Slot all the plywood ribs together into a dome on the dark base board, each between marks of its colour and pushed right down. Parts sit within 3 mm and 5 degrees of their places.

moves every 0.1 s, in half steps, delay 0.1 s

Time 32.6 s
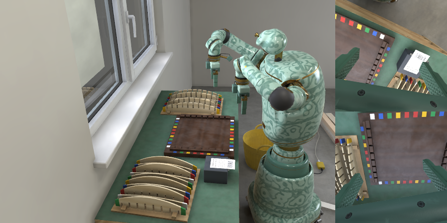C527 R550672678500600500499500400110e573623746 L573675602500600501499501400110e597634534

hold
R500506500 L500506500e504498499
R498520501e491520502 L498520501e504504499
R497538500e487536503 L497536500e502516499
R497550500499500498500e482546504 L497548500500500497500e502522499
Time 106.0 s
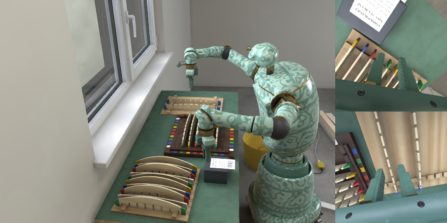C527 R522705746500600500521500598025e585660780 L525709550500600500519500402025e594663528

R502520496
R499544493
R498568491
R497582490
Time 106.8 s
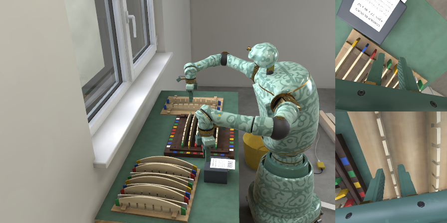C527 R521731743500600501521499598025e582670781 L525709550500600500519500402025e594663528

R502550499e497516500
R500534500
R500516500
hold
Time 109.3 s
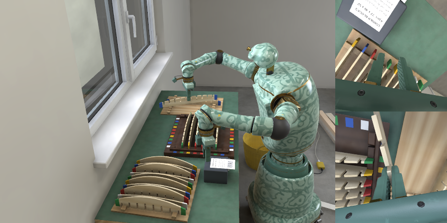C527 R515718721500600501477499597005e571663769 L525709550500600500519500402025e594663528

R483498432498462501500
R483498432500462500500
R483498432500462500500
R483500432498462501500
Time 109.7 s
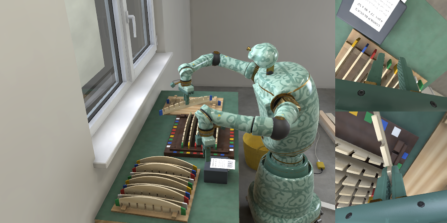C527 R512718708500600500454500589005e563662758 L525709550500600500519500402025e594663528

R484500434498462501500
R484498434498462501500
R483498432500462500500
R483498432501462502500
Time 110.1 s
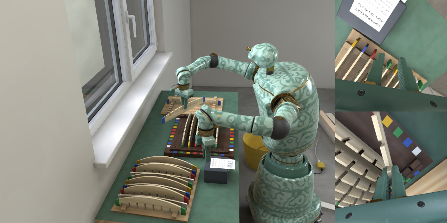C527 R507718692500600500428501569005e557661746 L525709550500600500519500402025e594663528

R483502432500462503500
R483506432498462501500
R484512434498462501500
R485518438498462501500
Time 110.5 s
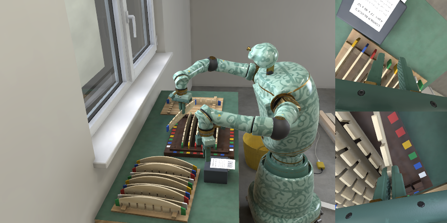C527 R503719677501600500411501546005e553661731 L525709550500600500519500402025e594663528

R487526447498462501500
R490532457498464501500
R494534472501478502500
R496532485
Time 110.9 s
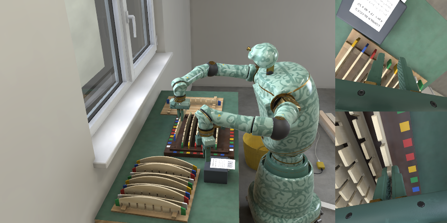C527 R500725667501600499402501521005e551665719 L525709550500600500519500402025e594663528

R498526494
R500520500
R500508500498500501500
hold
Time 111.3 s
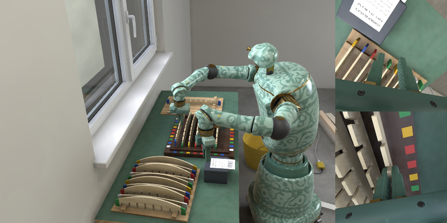C527 R500731665500600500402500520005e551669716 L525709550500600500519500402025e594663528

R503498500
hold
hold
R500502500499500498500
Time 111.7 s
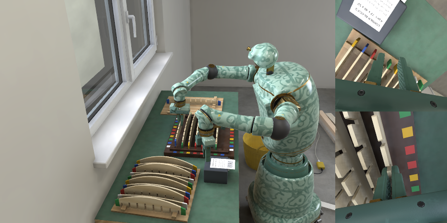C527 R500731665500600499402500520005e551669717 L525709550500600500519500402025e594663528

R500506500498500497500
R501508502497500500500
R503508500496500501500
R502508503
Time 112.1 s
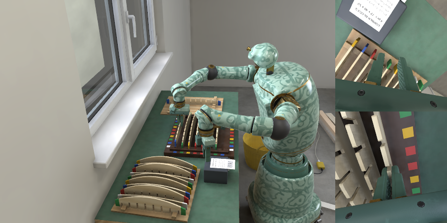C527 R500732665501600498402501520005e551670717 L525709550500600500519500402025e594663528

R501506504
hold
R501502502
R503506500
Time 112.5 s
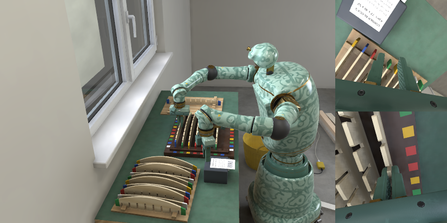C527 R500734666501600497402501520005e550671719 L525709550500600500519500402025e594663528

R503510500503500500500
R500514500504500499500
R502514499504500499500
R502508499
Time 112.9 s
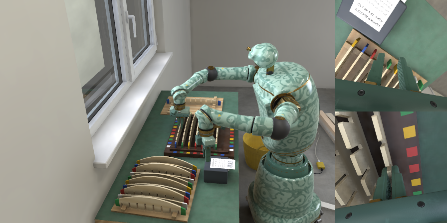C527 R500736666501600498402501520005e550672717 L525709550500600500519500402025e594663528

hold
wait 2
R500500500
R500500500500500500520
hold
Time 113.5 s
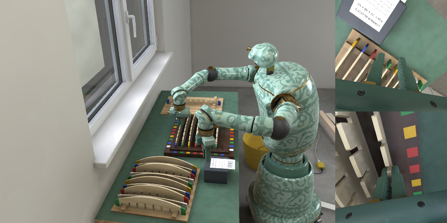C527 R500737666501600500402501520005e550673716 L525709550500600500519500402025e594663528

hold
hold
R503494500
R503480500
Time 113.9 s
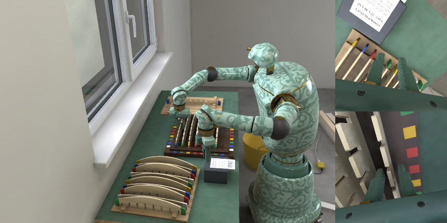C527 R500737666501600500402501520025e550673716 L525709550500600500519500402025e594663528

R501460502
R500438500
R502422503
R508416517
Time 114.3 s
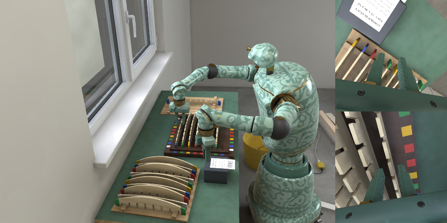C527 R500727666501600500402501520025e551668716 L525709550500600500519500402025e594663528

R511422537500502500500
R516440563500516500500
R523460581499530498500
R523478591499538498500
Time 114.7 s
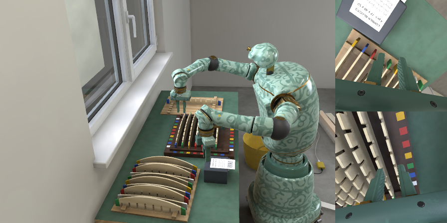C527 R502712675500600499404500527025e553658724 L525709550500600500519500402025e594663528

R525488594502540499500
R525492594502540499500
R527492596502540499500
R527494596502540499500
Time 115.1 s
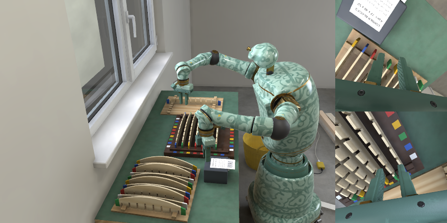C527 R507710695500600499415501553025e558656744 L525709550500600500519500402025e594663528

R527494596502538499500
R525496594500538500500
R524494596500540500500
R527494596502540499500
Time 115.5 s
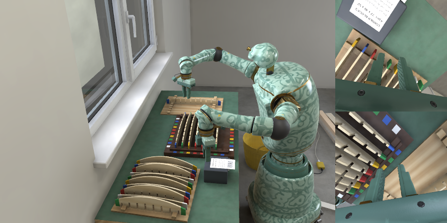C527 R513709715500600499434500575025e567656761 L525709550500600500519500402025e594663528

R525494594502538499500
R525494594502538499500
R525494594500540497500
R524494593500540500500
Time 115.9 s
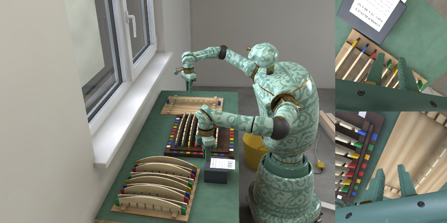C527 R518707735500600499458501591025e578657773 L525709550500600500519500402025e594663528

R525494594500538500500
R525492594502538499500
R524492590502538499500
R521494580502538499500
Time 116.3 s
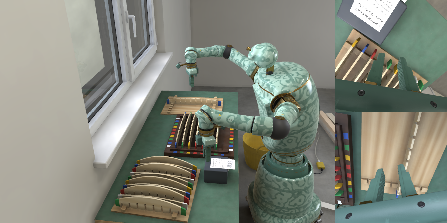C527 R524706755500600499486501599025e589659783 L525709550500600500519500402025e594663528

R517496568502540499500
R514496550502540499500
R509496534503536500500
R505498516501522502500
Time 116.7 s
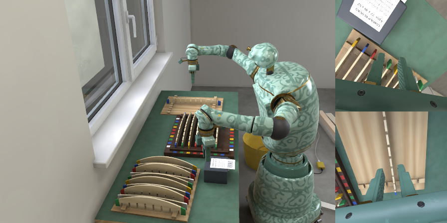C527 R527705768500600499515501599025e595661787 L525709550500600500519500402025e594663528

hold
R501500502
hold
R502502499
R502520496
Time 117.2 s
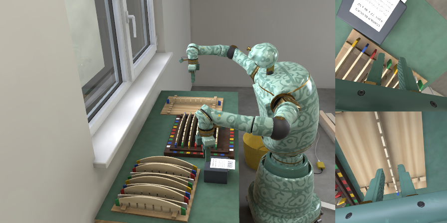C527 R527705770500600500521500598025e597662788 L525709550500600500519500402025e594663528

R501542494
R498566491
R497584490
R497592487500500500500
